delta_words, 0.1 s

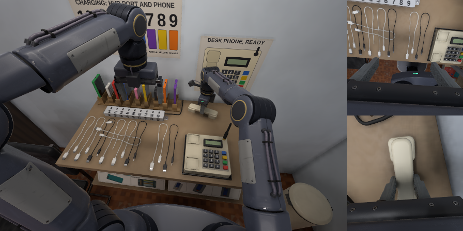R 164 620 593, 0 100 0, 42 0 91, 35. L -104 345 381, 0 100 0, 99 0 -12, 110. Base. Camera 1512, 0 75 66, 100 0 0

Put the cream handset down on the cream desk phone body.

R near 1 close 10 L right 0 tipaway 0 B500500500
